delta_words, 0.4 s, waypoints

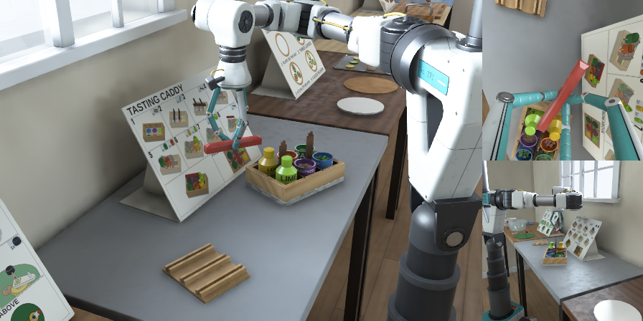R -21 518 1155, -1 100 0, -45 -1 89, 11, tips 0 -15 198, 3 9 195, -4 9 196. Base. Camera 693, 0 44 90, 100 0 0

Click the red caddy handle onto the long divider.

R right 95 up 1 away 77 ccw 7 tipright 1 open 38t500537484i466472477m535473477 B500500500
